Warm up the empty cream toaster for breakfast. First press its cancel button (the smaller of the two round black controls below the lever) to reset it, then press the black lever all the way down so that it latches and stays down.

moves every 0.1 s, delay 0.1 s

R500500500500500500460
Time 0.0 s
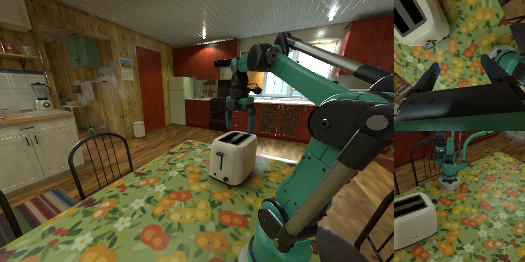C517 R538530361510599511557503418076

R497507503501498498460
R491517509502496495460
R486529515503493492460
R481538519504491489460
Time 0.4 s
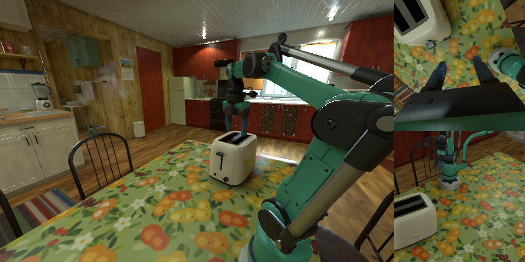C518 R535542362516598514560501420036

R480543521505489487464
R479546522506489487500
R480546522506489487500
R481546522505489487500
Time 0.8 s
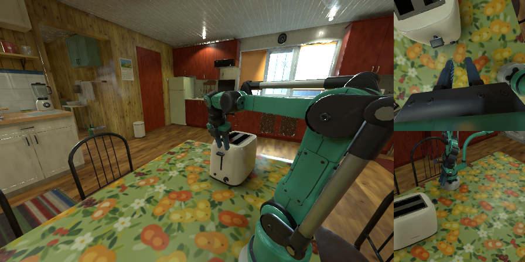C517 R526557374533591526573493432000

R483546521505489487500
R484547521505489488500
R486547520505489488500
R487550520505489487500
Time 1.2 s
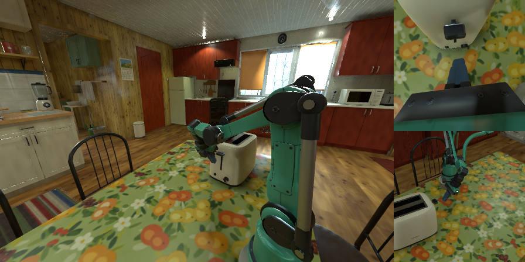C518 R520580380543583536580485442000

R491546517504491489500
R495542514503493493500
R499532509502496497500
R500523505
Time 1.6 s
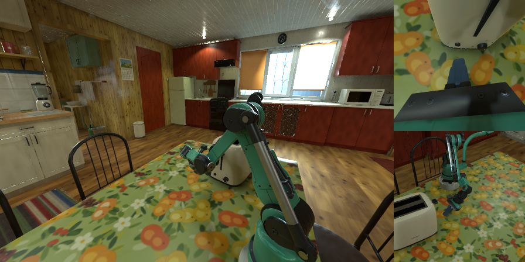C518 R517596385548576545583478449000

R501514503
hold
hold
R500500500
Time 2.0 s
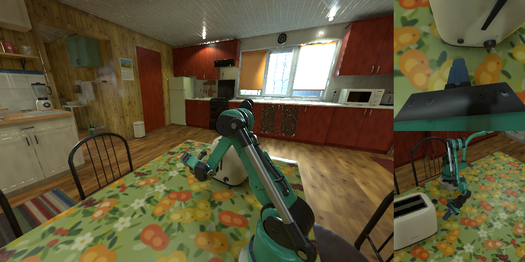C518 R518600386548576545583478449000

R503502504
R506504507
R509505511500501500500
R510504512
R509503511
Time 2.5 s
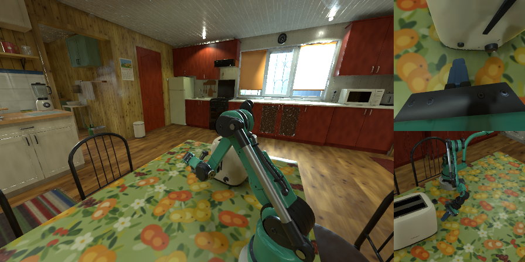C518 R521602390548576545583478448000

R507502508
R506501507
R504500506
R503499504
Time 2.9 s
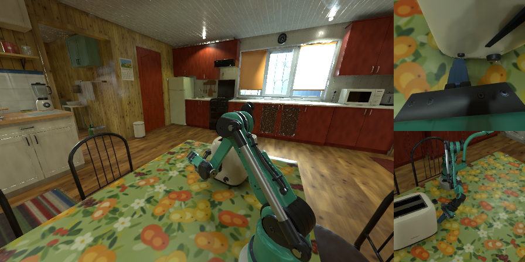C518 R523602393548576545583478448000

hold
R501500501
hold
R501500500
R498499496
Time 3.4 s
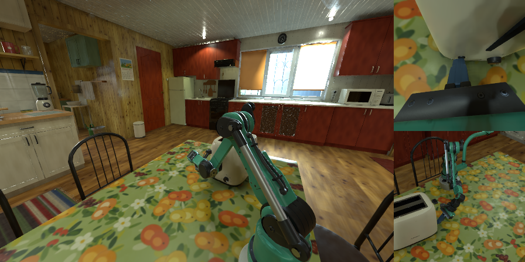C518 R523602393548576544583478448000

R494497492
R490490487501501501500
R490482484502503502500
R493469483503504503500
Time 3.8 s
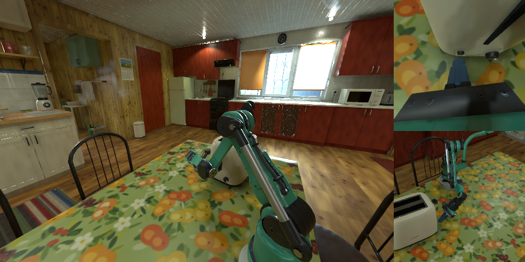C517 R521594392547576545583479448000

R497459485504505504500
R501454487504505505500
R505453491504505505500
R510452495504505505500
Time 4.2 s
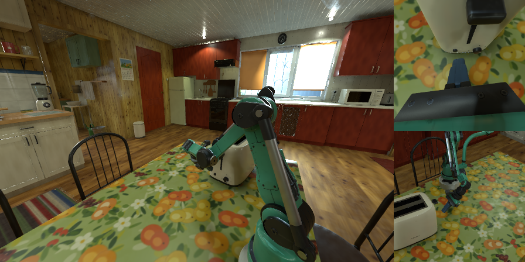C518 R520582383546576545580487441000

R514455500504505505500
R518463506503504504500
R519476510502502502500
R516490512
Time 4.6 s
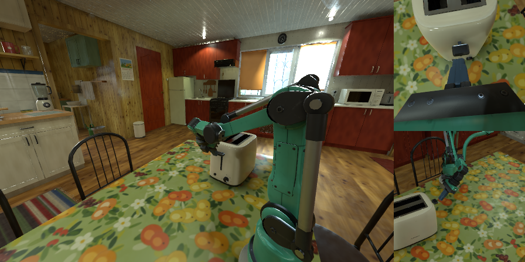C518 R527565385544577546576495436000

R512500510501500500500
R506503506
hold
R500500501
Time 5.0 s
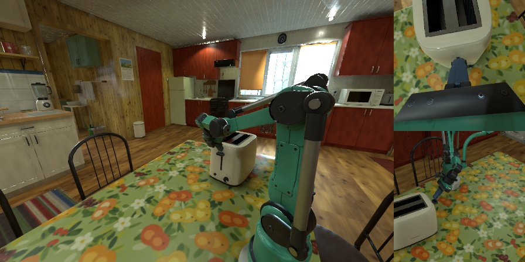C518 R530565387544577547576496436000

hold
R500501500
R500506500
R500512500
R500517500
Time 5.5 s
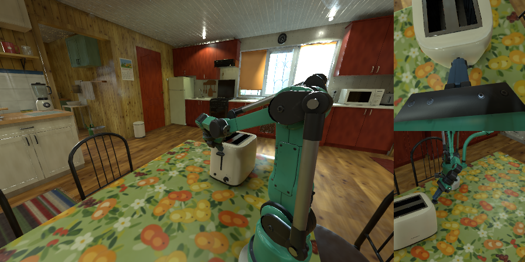C518 R530567387544577547576496436000

R500521500
R500526500
R500529500
R500528500
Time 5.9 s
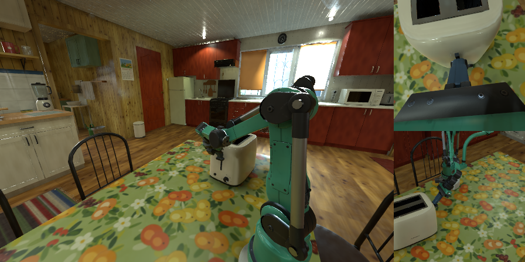C518 R530576387544576547576496436000

R500525500
R500519500
R500514500
R500508500
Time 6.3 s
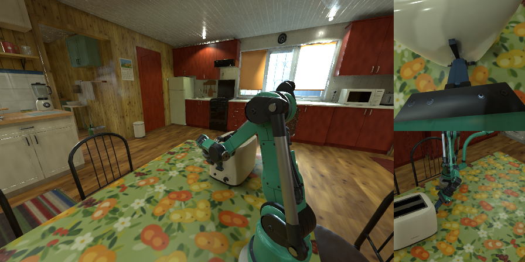C518 R530586387544576547576496436000

R500504500
R500502500
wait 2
R495497495498500501540
R490491488497500503540
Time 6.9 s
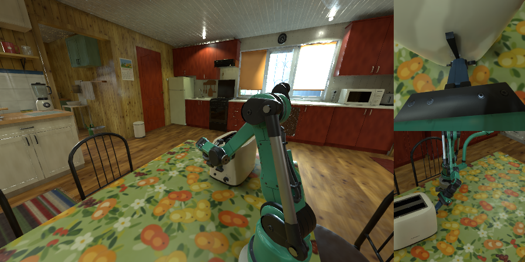C518 R530587387544576547576496436000

R485480482495500505540
R482470478494500506540
R481463477493500506540
R483462479493499506540
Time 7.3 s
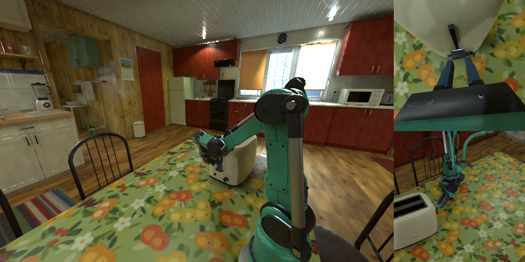C518 R522575379538583540577496436050

R486466483494500506526
R490474488495500505500
R495485493
R499495498
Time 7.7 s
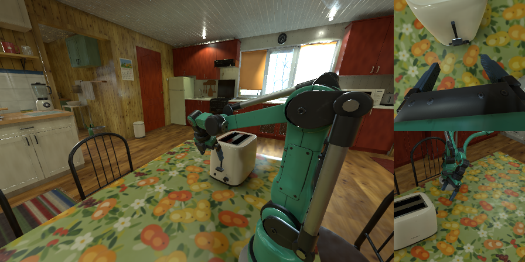C518 R518565373532588535577497436076

R500499500
hold
hold
hold
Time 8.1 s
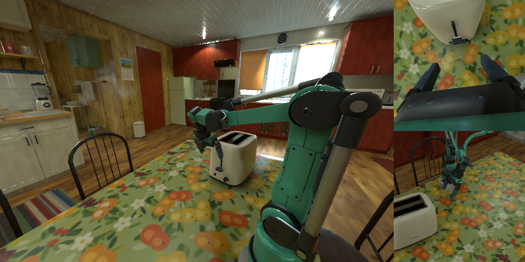C518 R518564373532588535577497437076

hold
hold
hold
hold
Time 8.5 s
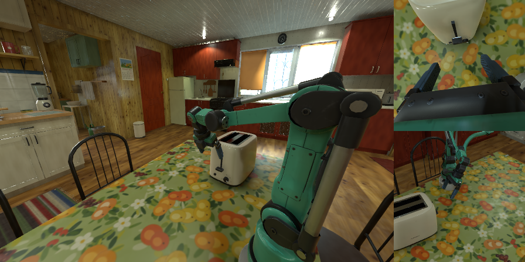C518 R518564373532588535577497437076

hold
hold
hold
hold
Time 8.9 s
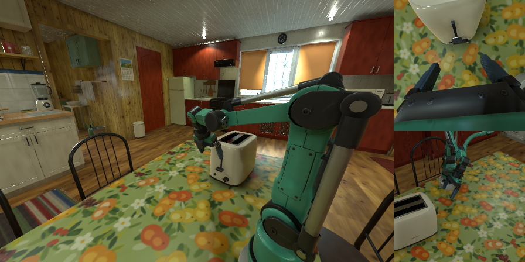C518 R518564373532588535577497437076

done
